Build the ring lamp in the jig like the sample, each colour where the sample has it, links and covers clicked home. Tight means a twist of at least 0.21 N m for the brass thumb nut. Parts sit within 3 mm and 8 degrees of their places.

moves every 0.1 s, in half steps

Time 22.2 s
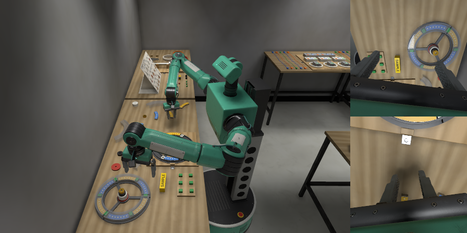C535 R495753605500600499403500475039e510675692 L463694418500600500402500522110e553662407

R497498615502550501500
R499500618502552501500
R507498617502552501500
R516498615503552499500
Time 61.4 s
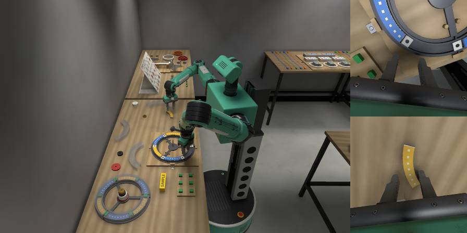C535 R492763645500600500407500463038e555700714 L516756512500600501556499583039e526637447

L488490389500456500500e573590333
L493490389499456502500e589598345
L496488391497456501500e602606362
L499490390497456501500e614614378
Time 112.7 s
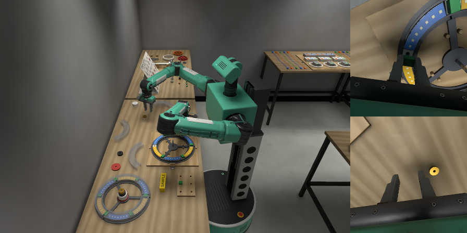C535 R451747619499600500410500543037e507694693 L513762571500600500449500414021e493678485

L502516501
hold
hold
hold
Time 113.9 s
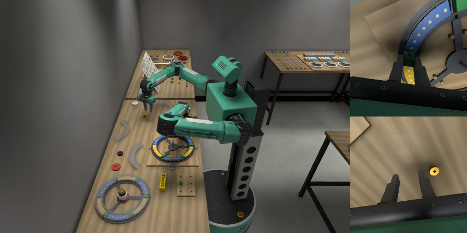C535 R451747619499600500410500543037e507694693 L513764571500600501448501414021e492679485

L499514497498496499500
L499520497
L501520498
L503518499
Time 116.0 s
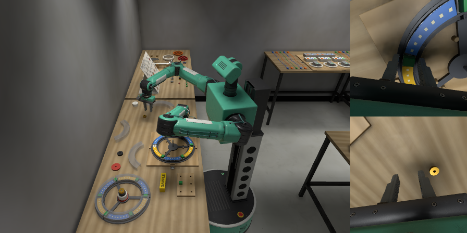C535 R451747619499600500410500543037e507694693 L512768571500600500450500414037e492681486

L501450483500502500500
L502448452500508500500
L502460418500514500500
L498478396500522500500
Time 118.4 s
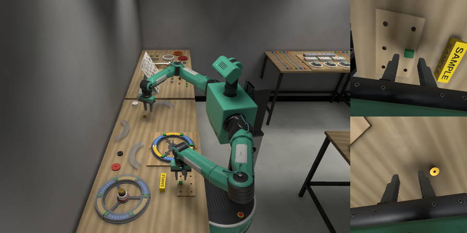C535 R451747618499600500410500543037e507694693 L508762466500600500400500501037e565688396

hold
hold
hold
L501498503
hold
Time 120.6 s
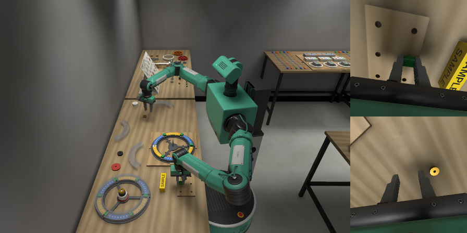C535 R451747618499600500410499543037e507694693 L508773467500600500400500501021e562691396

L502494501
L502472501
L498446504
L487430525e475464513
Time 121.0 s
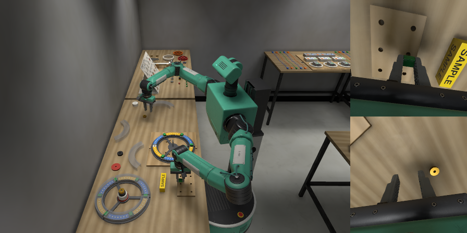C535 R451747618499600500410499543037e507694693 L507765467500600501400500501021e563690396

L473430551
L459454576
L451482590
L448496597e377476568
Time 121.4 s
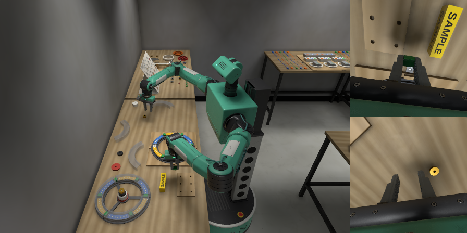C535 R451747619499600500410500543037e507694693 L498758484500600500400500501021e546682404

L448498597e387478572
L449498598e396484574
L448500595e403492579
L447498594
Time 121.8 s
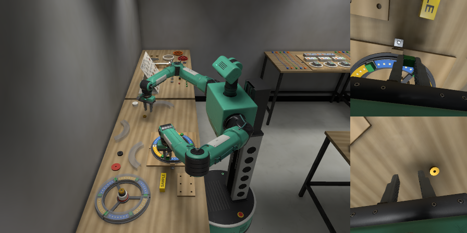C535 R451747619499600500410499543037e507694693 L487758504500600500400500501021e525678420

L447498594
L448500595
L448498595
L448498595e437500597
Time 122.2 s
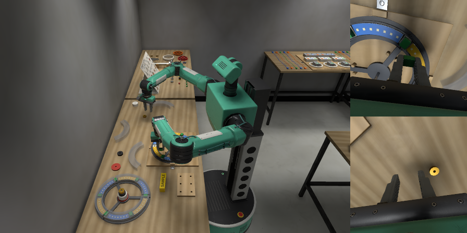C535 R451747619499600500410500543037e507694693 L476758524500600500400500501021e509678438

L448500595
L451506590
L455516581
L470528552
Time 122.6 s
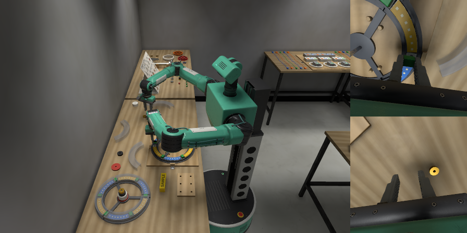C535 R451747619499600500410500543037e508694693 L466760543500600500400500501021e499680457

L488534523
L499524502
hold
hold
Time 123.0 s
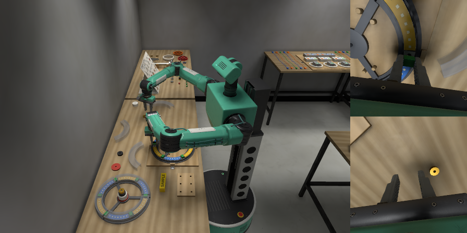C535 R451747618499600500410499543037e507694693 L466764544500600501400500501021e497683460

hold
hold
hold
L502498496
hold
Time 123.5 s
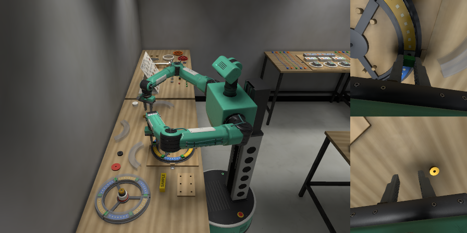C535 R451747619499600500410500543037e508694693 L465764544500600501400500501021e497683460

hold
L503498497
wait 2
L500506500
L500514500498500499500
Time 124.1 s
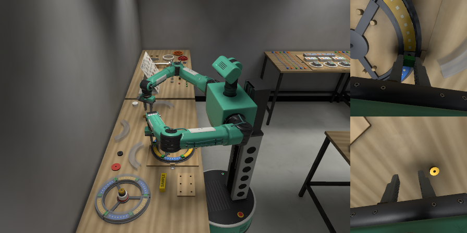C535 R451747619499600500410500543037e507694693 L465765544500600501400500501021e497684460

L502518501
L503518499
L503518497
L503518497
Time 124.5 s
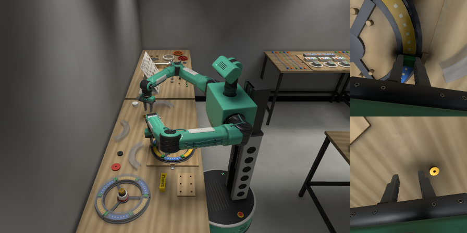C535 R451747619499600500410500543037e507694693 L465769544500600500400500501021e496686461

L503520499
L503526499
L503526497500500500500
L503524497
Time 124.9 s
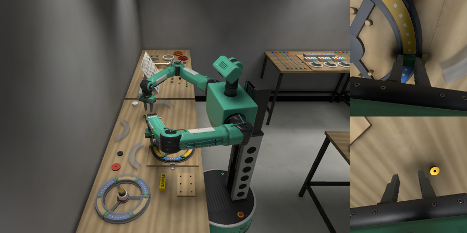C535 R451747619499600500410499543037e507694693 L465769544499600500400499501021e496686461

L503512497
L503500497
L503496497
hold
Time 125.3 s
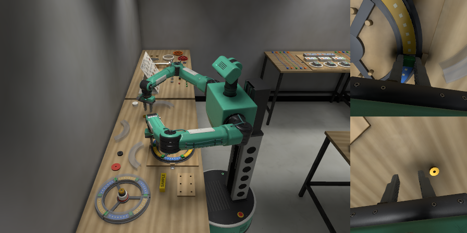C535 R450747619500600500410500543037e507695693 L465769544500600500400500501021e496686461

hold
hold
L503496499500500500516
hold
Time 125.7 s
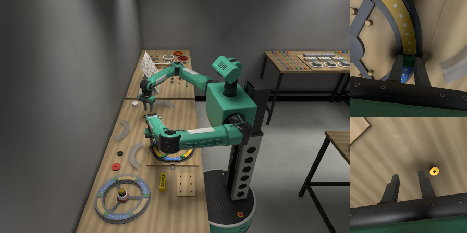C535 R451747619499600500410500543037e508694693 L465769544500600500400500501031e496686461

hold
hold
L501494498
L498470495
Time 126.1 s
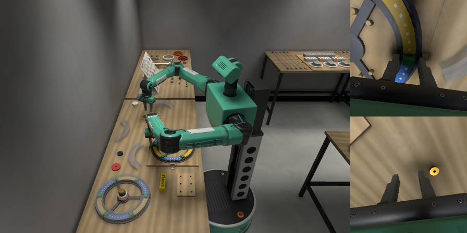C535 R451747619499600500410500543037e507694693 L465768544500600500400500501037e496686461

L490446489500498500500
L464446468500494500500e509472489
L434460446500490500500
L414480433500484500500
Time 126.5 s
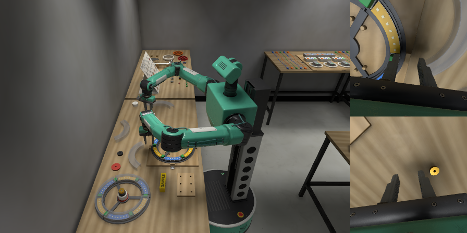C535 R451747619499600500410500543037e507695693 L455758537500600500400500496037e498681458

L409492428500480500500
L411498429500478500500
L412498432500478500500
L410498431499478502500
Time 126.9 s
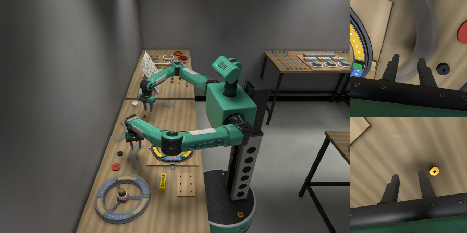C535 R451747619499600500410500543037e508695693 L436758522501600500402501480037e498684455

L410498431499480502500
L410498431499480502500
L410500431499480502500
L414506433499482502500
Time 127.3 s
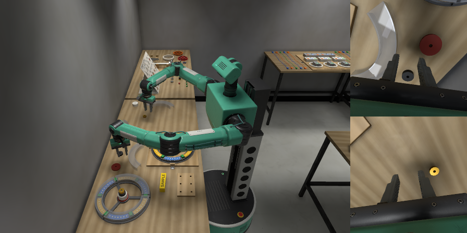C535 R451747619499600500410499543037e508695693 L417758508501600500406501466037e496688460

L424516440499488502500
L448528459501494503500
L476536480
L494526493499500502500
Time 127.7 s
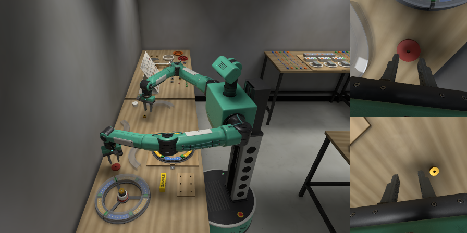C535 R451747619499600500410500543037e508695693 L407764501501600501407501463037e493695467

hold
hold
hold
hold
hold
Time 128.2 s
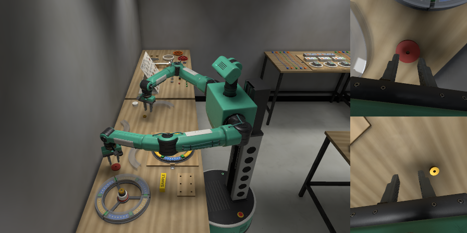C535 R451747619499600500410500543037e508695693 L407765501500600500407500463037e493696467

L503498499500500500536
hold
hold
hold
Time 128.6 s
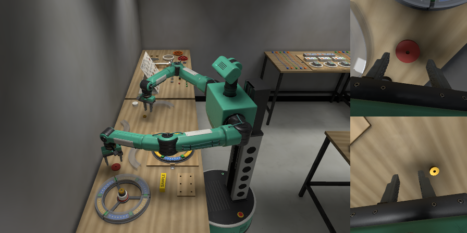C535 R451747619499600500410500543037e508695693 L407765501500600500407500463073e493696467

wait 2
L504508500
L504528500500498500500
L504540500
L503542499
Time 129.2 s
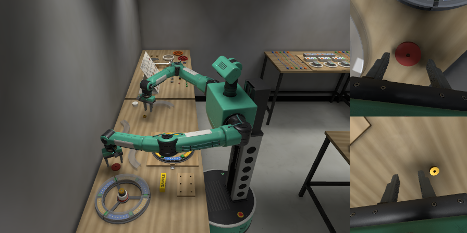C535 R451747619499600500410500543037e508695693 L407770501500600500408500462073e493699468

L503532499
L504524500
L504514500
hold
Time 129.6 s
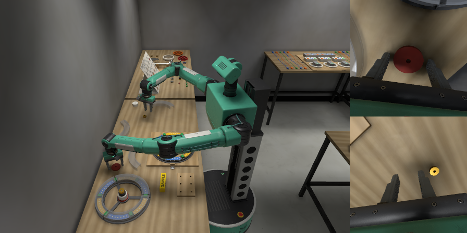C535 R451747619499600500410500543037e508695693 L407776501500600500408500462073e493702469

hold
L503498499
hold
L503498497500500500479
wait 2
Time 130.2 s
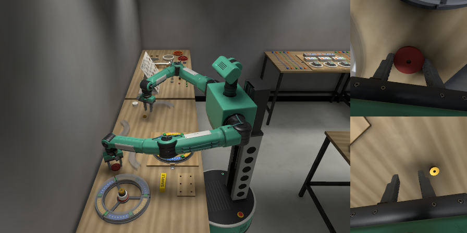C535 R451747619499600500410500543037e508695693 L407776501501600500408500462057e493702469

hold
L503482499
L503454499
L506424501500498500500e503456499
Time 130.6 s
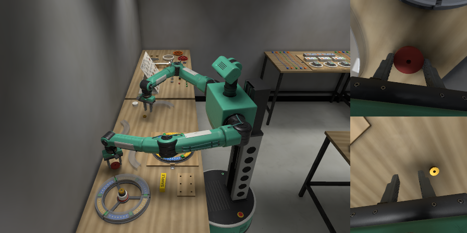C535 R451747619499600500410500543037e508695693 L407770501500600500408500462057e493700468

L515402505500494500500
L535406514500488500500
L566432528500484500500
L590464538500480500500
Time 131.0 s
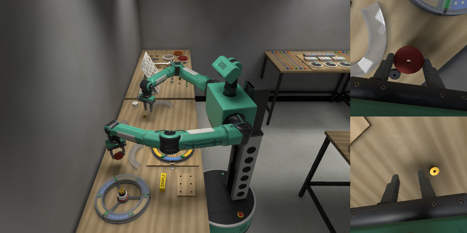C535 R451747619499600500410500543037e508694693 L416754506500600499412499453057e496687461

L602484546502478501500
L606496548503478499500
L607500550501478498500
L605500549501478498500e516474479
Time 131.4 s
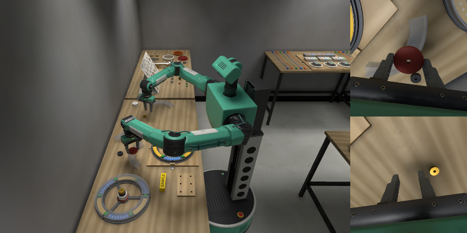C535 R451747619499600500410500543037e508694693 L437753516499600500420499440057e501681451

L605500549501478498500
L608500548501476498500
L606500548501476498500
L604500547501478498500
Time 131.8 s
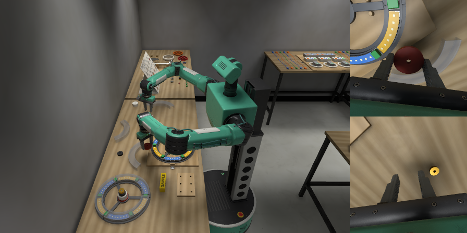C535 R451747619499600500410500543037e508694693 L459753525500600500431500428057e504675448

L605500549500478500500
L605500549500478500500e499476517
L607500550501478498500
L601498548501482498500
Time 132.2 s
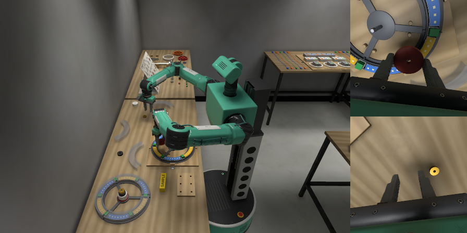C535 R451747619499600500410500543037e508694693 L480753536500600500443500418057e504670450

L600498545501488498500
L586500539500494500500
L564504529
L538504517
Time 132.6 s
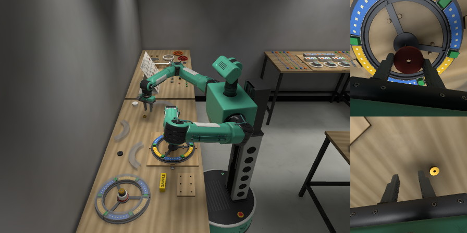C535 R451747619499600500410500543037e507694693 L496754543499600500446500416057e503667456

L517502506
hold
hold
hold
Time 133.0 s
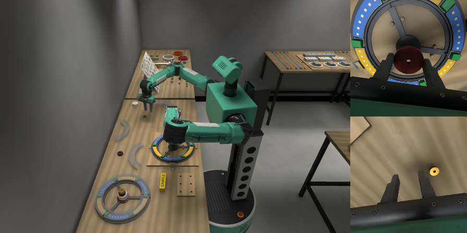C535 R451747619499600500410500543037e507694693 L497754544500600500446500416057e502667457

L503508499502498501500
L502518501
L501522498
L500518500
